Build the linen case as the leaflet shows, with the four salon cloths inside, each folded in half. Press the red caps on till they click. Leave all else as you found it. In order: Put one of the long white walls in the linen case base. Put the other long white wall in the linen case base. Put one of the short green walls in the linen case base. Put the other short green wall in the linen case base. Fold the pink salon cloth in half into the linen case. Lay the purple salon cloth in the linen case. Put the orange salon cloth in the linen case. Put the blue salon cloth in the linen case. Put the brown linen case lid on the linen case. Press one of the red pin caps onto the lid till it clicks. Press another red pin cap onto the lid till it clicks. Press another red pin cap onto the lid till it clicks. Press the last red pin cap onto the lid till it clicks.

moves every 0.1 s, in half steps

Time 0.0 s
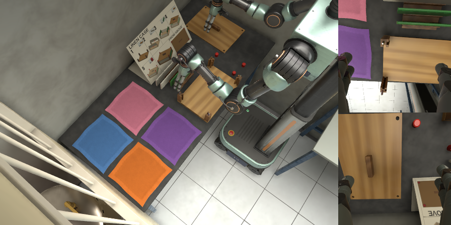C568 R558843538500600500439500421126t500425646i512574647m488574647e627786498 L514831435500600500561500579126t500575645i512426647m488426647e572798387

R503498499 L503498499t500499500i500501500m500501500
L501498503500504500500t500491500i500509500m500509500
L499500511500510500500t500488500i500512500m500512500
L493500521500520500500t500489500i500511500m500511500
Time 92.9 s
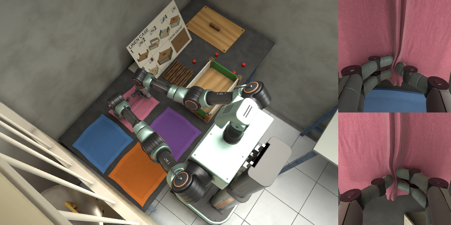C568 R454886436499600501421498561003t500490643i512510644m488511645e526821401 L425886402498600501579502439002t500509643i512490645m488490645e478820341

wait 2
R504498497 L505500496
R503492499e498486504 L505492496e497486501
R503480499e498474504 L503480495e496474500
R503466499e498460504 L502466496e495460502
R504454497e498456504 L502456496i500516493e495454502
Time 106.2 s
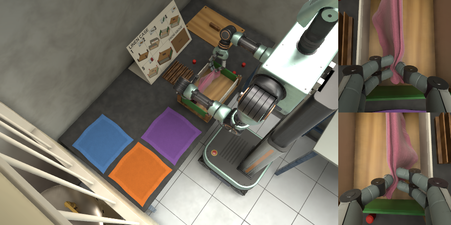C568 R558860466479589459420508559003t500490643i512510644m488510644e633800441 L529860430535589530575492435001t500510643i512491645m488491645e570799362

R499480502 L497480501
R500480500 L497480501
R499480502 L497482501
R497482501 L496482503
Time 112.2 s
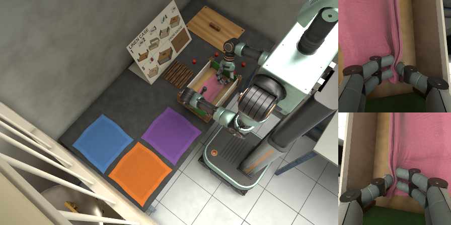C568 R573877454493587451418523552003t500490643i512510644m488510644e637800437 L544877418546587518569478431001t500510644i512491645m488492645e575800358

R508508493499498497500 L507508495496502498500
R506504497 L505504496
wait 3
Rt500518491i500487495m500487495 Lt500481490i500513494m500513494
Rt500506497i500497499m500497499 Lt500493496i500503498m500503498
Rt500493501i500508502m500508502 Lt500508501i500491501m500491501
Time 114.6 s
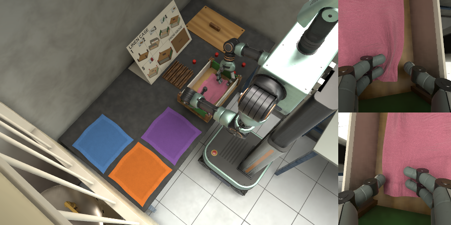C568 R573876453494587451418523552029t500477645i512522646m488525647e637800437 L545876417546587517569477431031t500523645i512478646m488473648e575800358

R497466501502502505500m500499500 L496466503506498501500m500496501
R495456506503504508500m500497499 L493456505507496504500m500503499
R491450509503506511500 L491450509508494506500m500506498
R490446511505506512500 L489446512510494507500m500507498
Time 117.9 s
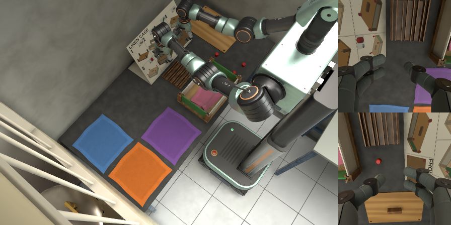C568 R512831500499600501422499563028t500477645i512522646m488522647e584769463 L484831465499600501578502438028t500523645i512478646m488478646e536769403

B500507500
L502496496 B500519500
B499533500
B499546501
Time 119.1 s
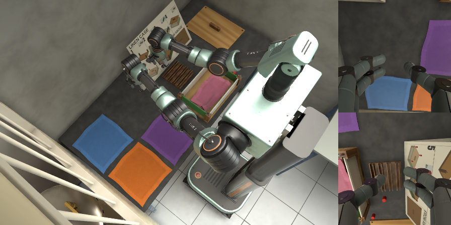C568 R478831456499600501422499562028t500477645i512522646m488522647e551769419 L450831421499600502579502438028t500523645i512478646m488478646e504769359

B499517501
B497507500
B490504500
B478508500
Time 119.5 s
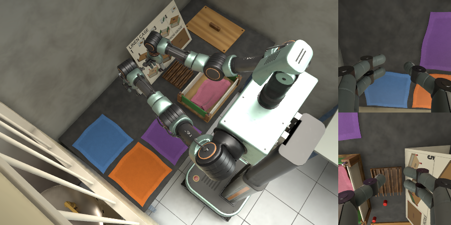C568 R476831452499600501422499562028t500477645i512522646m488522647e549769414 L448831416499600501579502438028t500523645i512478646m488478646e502769354

B465514501
B455519501
B447523502
B441526502
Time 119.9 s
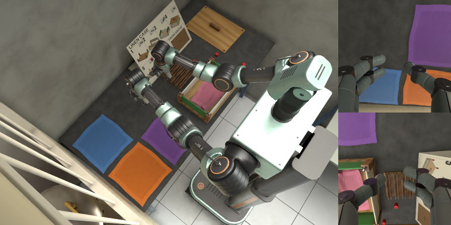C568 R485831435499600501421499562028t500477645i512522646m488522647e558770398 L458831400499600501579502439028t500523645i512478646m488478646e512770338

B437528502
B437528501
B440526501
B445523501
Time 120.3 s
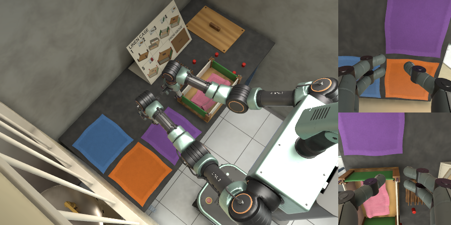C568 R498830410499600501421498562028t500477645i512522646m488522647e570769374 L471830374499600502579502439028t500523645i512478646m488478646e524769313

B451520502
B460517501
B471512501
B482508500
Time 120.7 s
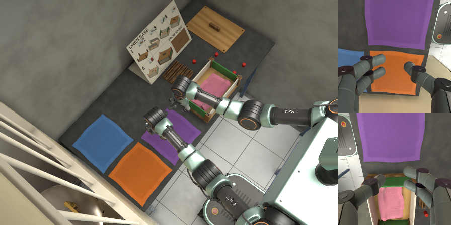C568 R507830393499600501421498561028t500477645i512522646m488522647e579769358 L480830357499600502579502439028t500523645i512478646m488478646e533769297

hold
hold
hold
hold
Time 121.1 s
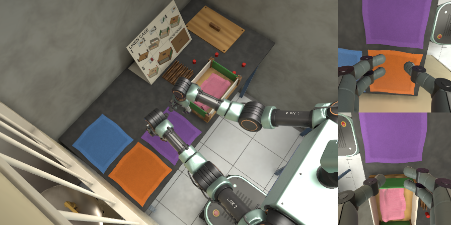C568 R508831392499600501421499561028t500477645i512522646m488522647e580768356 L480831356499600501579502439028t500523645i512478646m488478646e533769295

hold
hold
hold
hold
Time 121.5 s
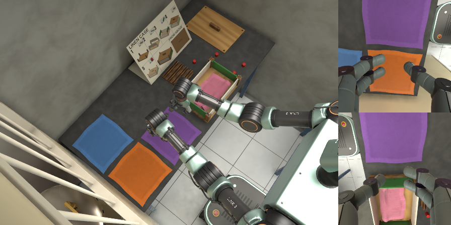C568 R508830391499600501421498561028t500477645i512522646m488522647e580769355 L481830356499600502579502439028t500523645i512478646m488478646e534770295

hold
hold
hold
R504500497 L504500497
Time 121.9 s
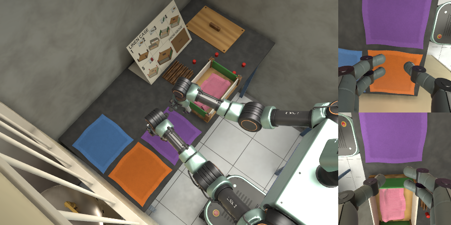C568 R508831392499600501421499561028t500477645i512522646m488522647e580769356 L480831356499600501579502439028t500523645i512478646m488478646e534769295

R505510496e498508504 L505510496e495508502
R505522496e498522504 L505522496e495522502
R504534497e497534505 L504534497e495534502
R500542500e497534505 L500542500e495536502
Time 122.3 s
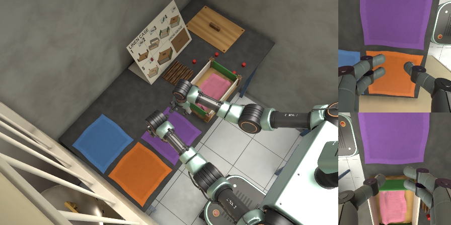C568 R508835392499600501421499561028t500477645i512522646m488522647e580774355 L481835356499600501579502439028t500523645i512478646m488478646e534774295

R501554498e496538507 L501552498e493538501
R503550499e497538505 L501550498e493538501
R504544497e497538505 L504544497e495538502
R504540497e497538505 L504540497e495538502
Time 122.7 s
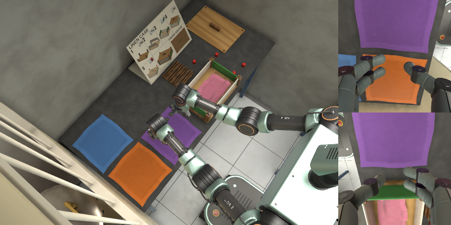C568 R508846392499600501421499561028t500477645i512522646m488522647e580783356 L480846356499600501579502439028t500523645i512478646m488478646e534783295

R504542497e497538505 L504542497e495538502
R504542497e497538505 L504544497e495538502
R503540499e497536505 L501540498e495538502
R503540499e497538505 L501540498e495538502
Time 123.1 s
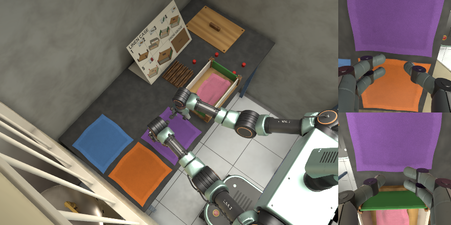C568 R508855392499600501421499561028t500477645i512522646m488522647e580792356 L480855356499600501579502439028t500523645i512478646m488478646e534792295

R503540499e497540505 L502540496e495540502
R504542497e498540504 L504542497e495540502
R504538497e498538504 L504538497e495538502
R504538497e495536504 L503538499e495536502
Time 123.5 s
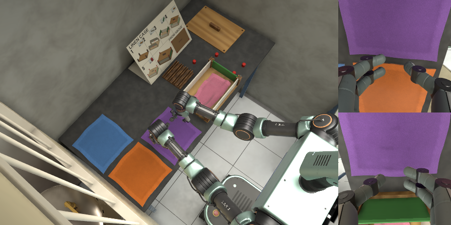C568 R508864392499600501421499561028t500477645i512522646m488522647e580801356 L480864356499600501579502439028t500523645i512478646m488478646e534801295

R501538498e495536504 L501538498e495536502
R501542498e497538505 L501542498e495538502
R503540499e497538505 L502540496e495540502
R503540499e498538504 L504540497e497538501
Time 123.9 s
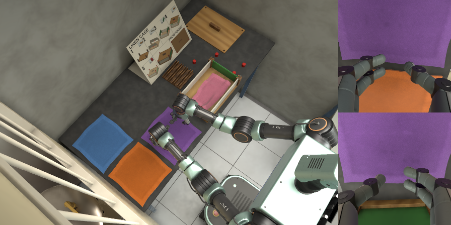C568 R508872392499600501421499561028t500477645i512522646m488522647e580810356 L480872356499600501579502439028t500523645i512478646m488478646e534810295

R503538499e498538504 L504538497e496538503
R504534497e496540503 L503534499e496540503
R504522497e496534503 L501522498e496534503
R501510498e496516503 L501510498e496516503
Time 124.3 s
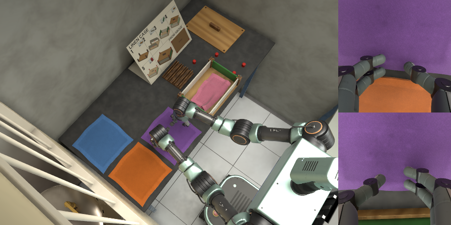C568 R508880392499600501421499561028t500477645i512522646m488522647e580818356 L480880356499600501579502439028t500523645i512478646m488478646e534819295

hold
R504498497
hold
hold
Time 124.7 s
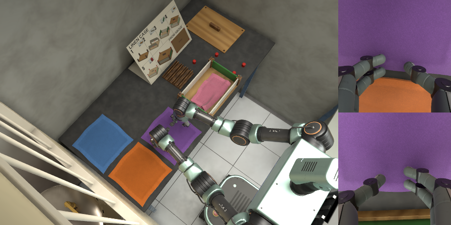C568 R508880392499600501421499561028t500477645i512522646m488522647e580819355 L480880356499600501579502439028t500523645i512478646m488478646e534819295

Rt500499500i500501500m500501500 Lt500501500i500499500m500499500
R502500501t500490500i500509500m500509500 L503500499t500509500i500491500m500491500
R504502502t500489500i500511500m500511500 L502500501t500511500i500489500m500489500
R504502502 L504502502i500491500
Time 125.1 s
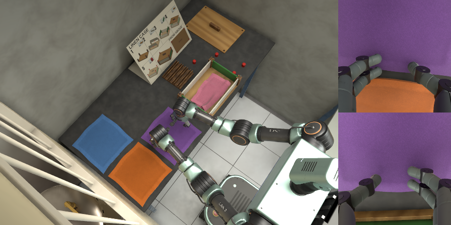C568 R508881392499600501421499561044t500468646i512530647m488530647e580819356 L480881356499600501579502439044t500532646i512470647m488470647e534819295

R506504501 L503504504
R505504503 L504506505
R505506503 L504504505
R505504503 L503504504
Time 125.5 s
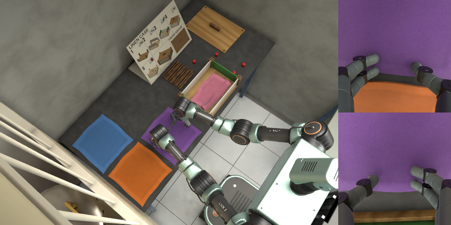C568 R509882393499600501421499561050t500466645i512533646m488533647e581819356 L481882358499600501579502439050t500534646i512467647m488467647e533818296

R506504501 L503504504
R504506500 L502504501
R503506499 L503506499
R503506499 L502506496
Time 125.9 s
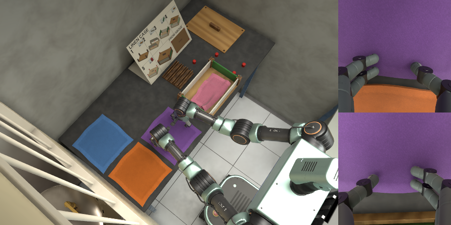C568 R509884393499600501421499561050t500466645i512533646m488533647e581820357 L481884358499600501579502439050t500534646i512467647m488467647e533817296

R502506496 L501506498
R501506498 L504506497
R501504498 L504506497
R503504499 L504504497
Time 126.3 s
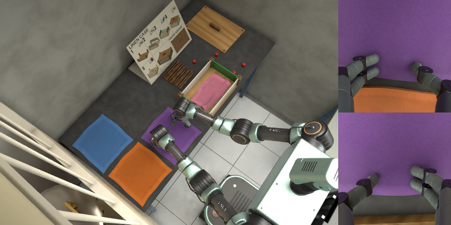C568 R509885393499600501421499561050t500466645i512533646m488533647e581819357 L481886358499600501579502439050t500534645i512467647m488467647e532817296

R504504497 L501504498
R504504497 L501504498
L502504496
R503504499
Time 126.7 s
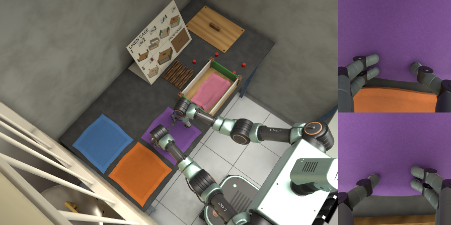C568 R509886393499600501421498561050t500466645i512533646m488534647e581819357 L481886358499600502579502439050t500534645i512467646m488467646e532816296

Rm500499500
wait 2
Rt500508500i500492500m500492500 Lt500492500i500508500m500508500
Rt500504500i500497500m500497500 Lt500495500i500503500m500503500
Rt500515497i500489498m500488498 Lt500485497i500511498m500511498
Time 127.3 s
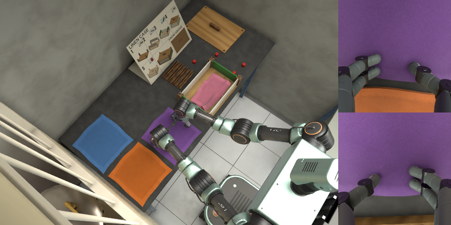C568 R509886393499600501421498561046t500468646i512531647m488531647e581819357 L481886358499600502579502439045t500531646i512470647m488469647e532816296

Rt500525492i500481495m500480495 Lt500475492i500519495m500520495
Rt500528490i500479494m500478494 Lt500473490i500521494m500523494
Rt500522492i500481495m500481495 L504502497t500479492i500519495m500520495
Rt500511497i500488497m500488497 Lt500489497m500514497
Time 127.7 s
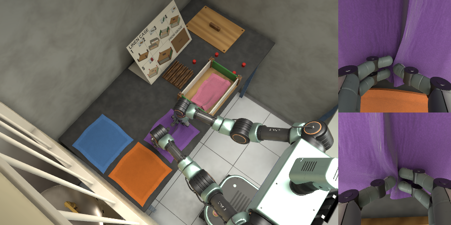C568 R509887393499600501421499561001t500494638i512513642m488512642e581819357 L481887358499600501579502439001t500506638i512489642m488487643e532816296

Rt500502502i500493500m500494500 Lt500498502i500504501m500507500
Rt500498503i500497501m500497501 Lt500502503i500501502m500503501
Rt500496503i500499501m500499501 Lt500504503i500500502m500501501
Rt500496503i500500501m500500501 Lt500505504i500499502m500501501
Rt500496503 Lt500505503i500498501m500500501
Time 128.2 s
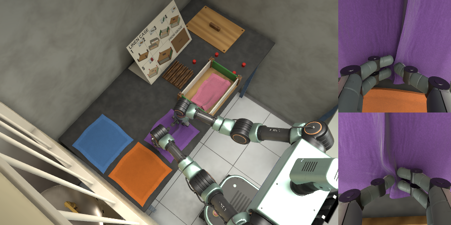C568 R509886393499600501421498561004t500491641i512512644m488512644e581819357 L481886358498600502579502439002t500508641i512490644m488488644e532816296

Rt500496502i500502501m500501501 Lt500505503i500498501
Rt500499501i500499501m500499501 Lt500501501i500501500m500502500
Rt500508497i500493498m500493498 Lt500492497i500507498m500508498
Rt500517492i500486495m500486495 Lt500483491i500514494m500515494
Rt500519490i500484493m500483493 Lt500480489i500516493m500518492
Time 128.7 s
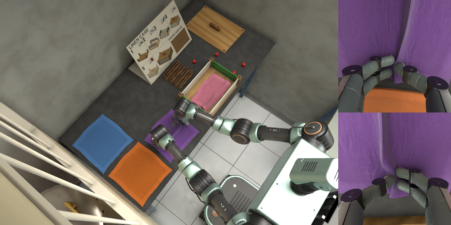C568 R509886393499600501421498561001t500492642i512510644m488511645e581819357 L481886359498600502579502439000t500507641i512492644m488490645e532816296

Rt500518490i500484493
Rm500483493 Lt500484491i500514494m500516493
hold
Lt500484491
Rt500518490 Lm500516493
L503500495i500514493
R504494497e499492502 L503496495e495486502
R504484497e499482502 L503486495t500483491e494474503
R504472497e498468504 L502472496e494462503
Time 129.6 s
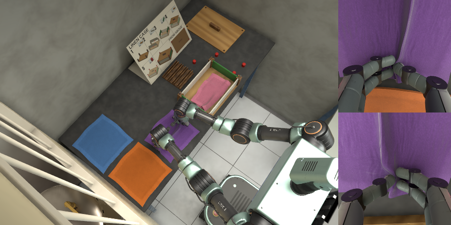C568 R509886393499600501421499561001t500492642i512510645m488510645e581818357 L481886358499600501579502439000t500506642i512493644m488491645e532815296

R503458499e498458504 L502458496i500514494e495454502
R503448499e498452504 L502446496i500515494m500515493e496450503
R503442499e498450504 L502442496m500516493e496450503
R504446497e498452504 L504446497t500483490i500515493e496450503
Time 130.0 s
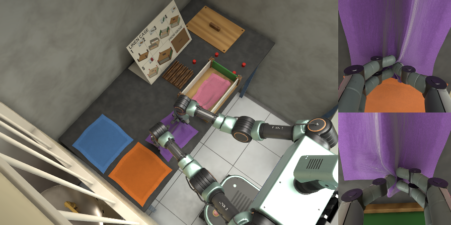C568 R509875393499600501421498561001t500492642i512510645m488510645e581810357 L481875358499600501579502439000t500506642i512493645m488492645e532807296

R504452497e498452504 L504452497t500482490e496450503
R501454498e498452504 L504454497i500515493m500516492e495448502
R501452498e498450504 L502454496e494448503
R501452498e498450504 L502452496e494448503
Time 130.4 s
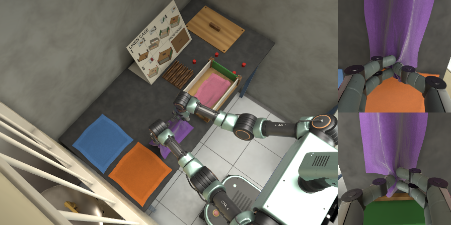C568 R509867393499600501421499561001t500492642i512510645m488510645e581801357 L481867358499600501579502439000t500506642i512493645m488492645e532798296

R504456497e498452504 L502454496i500516492e494448503
R503454499e497452505 L504454497e494448503
R503454499e497452505 L504454497e495450502
R503454499e497450505 L504454497e494448503
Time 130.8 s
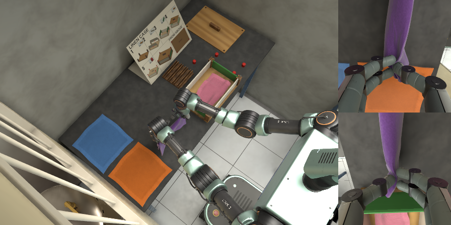C568 R509857393499600501421499561001t500492642i512510645m488510645e581792357 L481857358499600501579502439000t500506642i512493645m488492645e532789296

R504454497e498452504 L502454496e495448502
R504454497e498452504 L502454496e494448503
R503454499e497450505 L502454496e494448503
R503454499e497450505 L504454497e494446503
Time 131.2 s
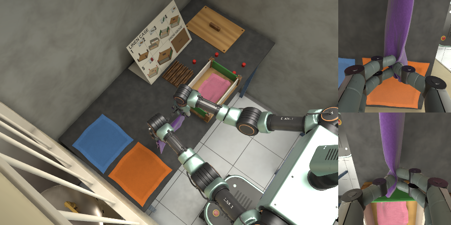C568 R509848393499600501421499561001t500492642i512510645m488510645e581783357 L481848358499600501579502439000t500506642i512493645m488492645e532780296

R503452499e497450505 L504454497e494448503
R503452499e498450504 L504452497e494448503
R502456496e497450505 L502454496e494448503
R502462496e497450505 L502460496e492448503
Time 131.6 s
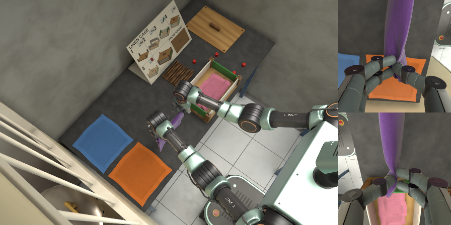C568 R509839393499600501421499561001t500492642i512510645m488510645e581774357 L481839358499600501579502439000t500506642i512493645m488492645e532770296

R504472497e496456507 L502472496e492450503
R503482499e496470507 L504482497e492466503
hold
R503496499
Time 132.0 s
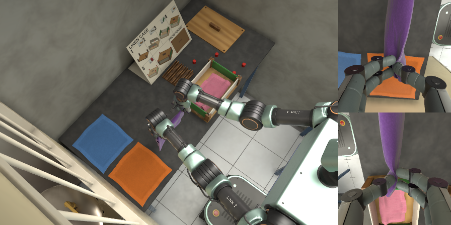C568 R509836393499600501421499561001t500492642i512510645m488510645e581768357 L481835358499600501579502439000t500506642i512494645m488492645e532765296

hold
hold
hold
hold
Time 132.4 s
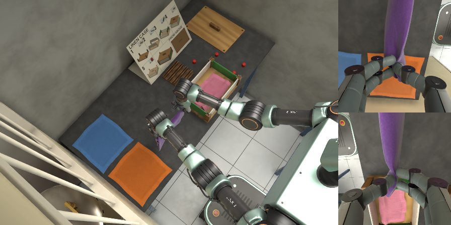C568 R509835393499600501421499561001t500492642i512510645m488510645e581768357 L481835358499600501579502439000t500506642i512494645m488492645e532765296

hold
hold
hold
hold
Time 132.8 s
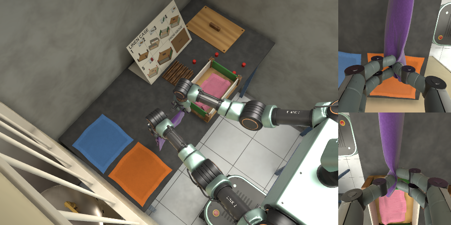C568 R509835393499600501421499561001t500492642i512510645m488510645e581768357 L481835358499600501579502439000t500506642i512494645m488492645e532765296

hold
hold
hold
hold
